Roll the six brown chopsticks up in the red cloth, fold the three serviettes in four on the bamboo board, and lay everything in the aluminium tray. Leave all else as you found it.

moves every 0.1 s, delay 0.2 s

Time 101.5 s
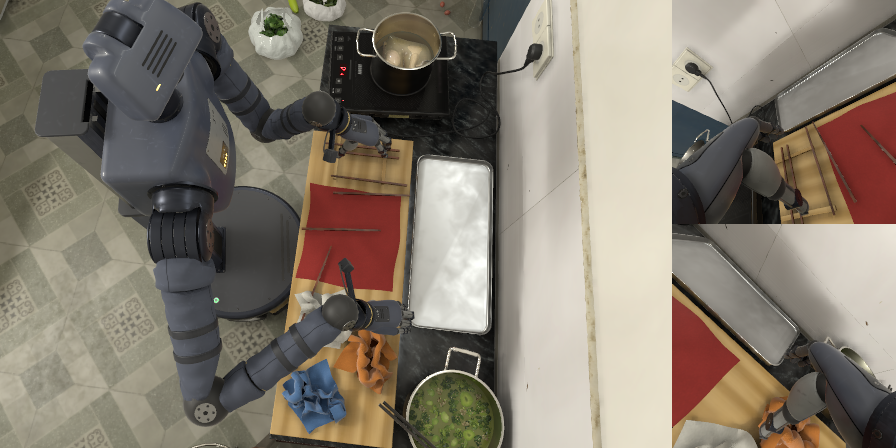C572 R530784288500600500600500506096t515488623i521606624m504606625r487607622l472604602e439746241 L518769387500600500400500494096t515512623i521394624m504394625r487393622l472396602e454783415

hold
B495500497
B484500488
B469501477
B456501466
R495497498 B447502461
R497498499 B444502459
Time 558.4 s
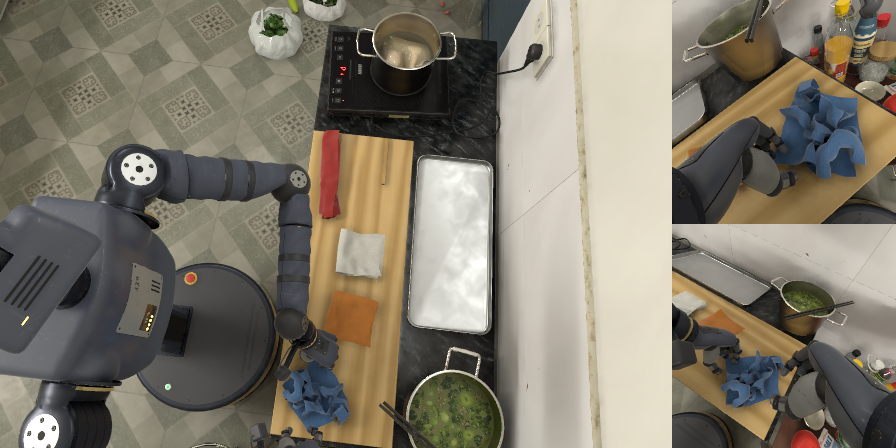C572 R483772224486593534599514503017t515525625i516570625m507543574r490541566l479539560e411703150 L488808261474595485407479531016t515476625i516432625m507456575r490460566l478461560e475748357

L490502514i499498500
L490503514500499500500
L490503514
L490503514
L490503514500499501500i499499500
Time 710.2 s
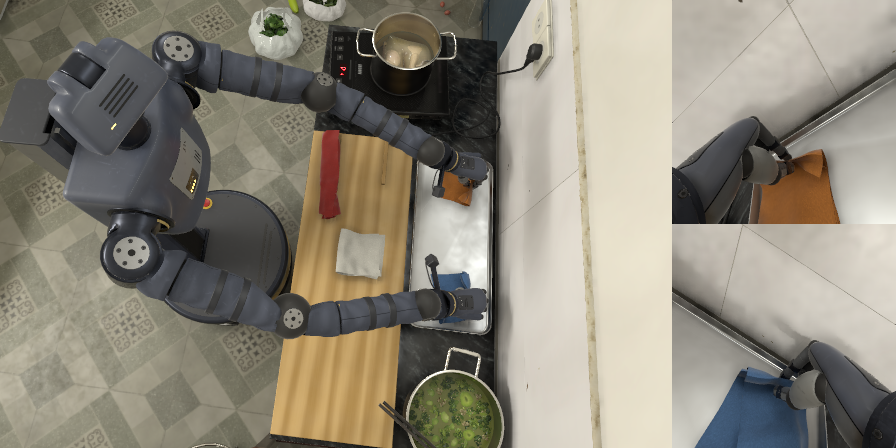C572 R591805302527595516596473498000t515537625i517552626m506544565r490542557l478541552e478748282 L599805380528596498404528505000t514464625i517448626m506456565r490457557l478459552e492748417

R505500500500500493500i499507500 L504500500500500493500m500500504
R505500500500500493500t500498500i500502500m500500502l500500502 L505500500500500493500t500502500i500498499m500500502r500501503l500500502
R505500500499501493500m500500502r500499501 L505500499499500493500i500502500m500500501r500500502
R505501499499501493500 L505501499499500493500l500500502
R505500500499500493500l501500501 L505500499499500493500l500500502
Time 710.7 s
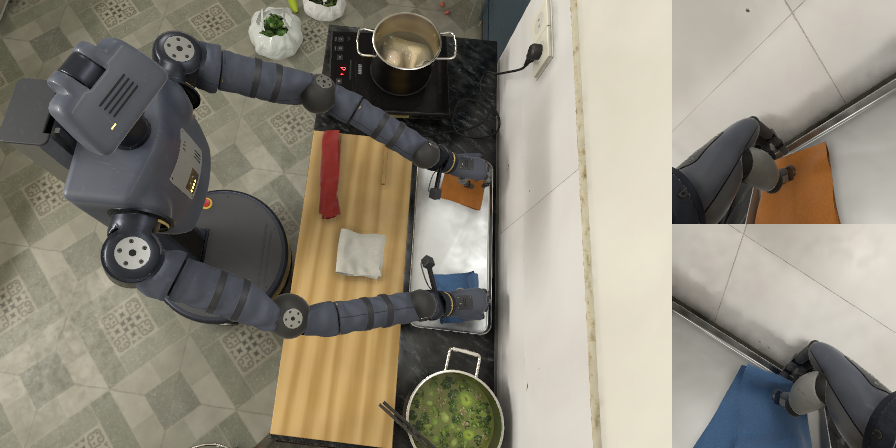C572 R594805302539591515592461498007t515531625i515562625m506544573r490541565l478539558e477751283 L602805380539592497408539505008t515469624i515436626m506456574r490460565l478460557e491750418

R505500500499500493500 L505500500499500493500
R504500499500500493500 L504500500499500493500
R503500500500500494500 L503500500499500494500
R503500499499500496500 L502500499500500496500
Ll501501501
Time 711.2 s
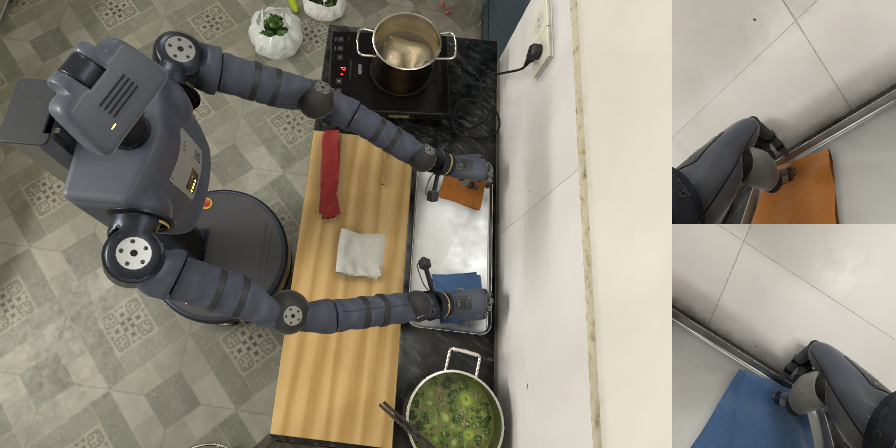C572 R597805302551585514586449498007t515531625i516562626m506544575r490540566l479539559e476754285 L605805380551586495414551504007t515469624i515438626m506456574r490460566l478460559e490753416

R501499500500500499500 L501500500
hold
L500499500
hold
hold
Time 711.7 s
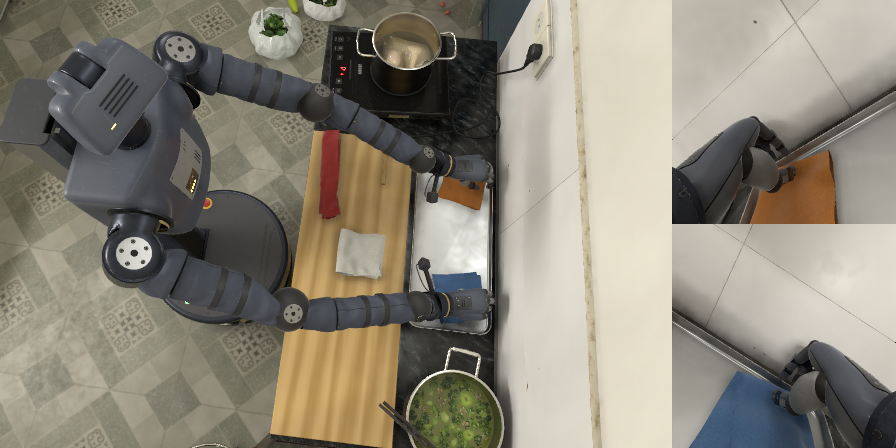C572 R598805302553584513585447499007t515531625i516562626m506544575r490540566l479539559e476755287 L606805380553585495415553504007t515469624i515438626m506456574r490460566l479461560e489754414

hold
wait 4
R498496502 L499494500e502497509
R497490501 L497488500e503495517
R495482499500500501500 L494482501e502494525
R491477499500500502500e489509480 L491479501500500501500e502493528
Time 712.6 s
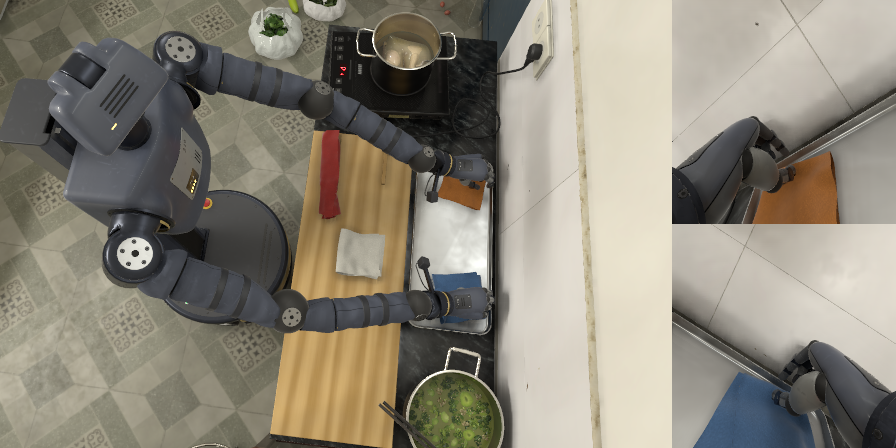C572 R597804302553584514585447499007t515531625i516562626m506544575r490540566l479539559e476756286 L605804380553585495415553504007t515469624i515438626m506456574r490460566l479461560e489754416

R487478500501500503500 L487479502500500503500
R484480501501500504500 L484481501500500505500
R482481502500500505500 L482482502500500506500
R480483502500500506500 L481483502501500506500
R479485502501500506500 L480484502501500506500
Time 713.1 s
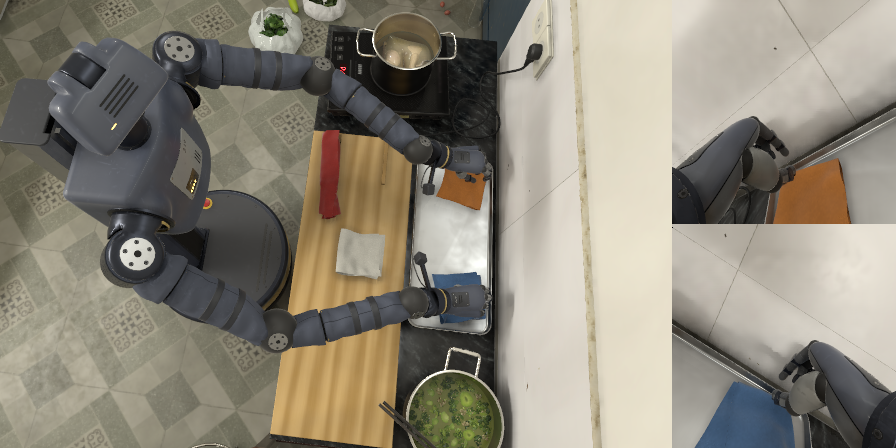C572 R591793302548586514587451498007t515531625i516562626m506544575r490540566l479539559e470760276 L599793381549587496413549504007t515469624i515438626m506456574r490460566l479461560e490750430

R479487503501499506500 L479487502500500506500
R478489503501499506500 L478489503500500507500
R478490503501500506500 L478490502501500506500e498489517
R482492502501500505500 L481492501501500505500
R487494501500500504500 L487495501500500504500
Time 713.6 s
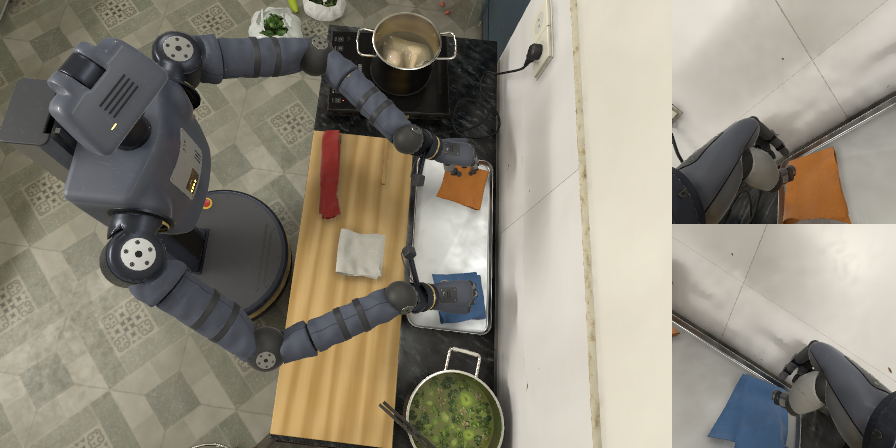C572 R579786304539591515592461498007t515531625i516562626m506544575r490540566l479539559e464760266 L587786382538592496408539504007t515469624i515438626m506456574r490460566l479461560e489745442

R493498501 L494497501
hold
R500500500 L500500500
hold
hold
hold
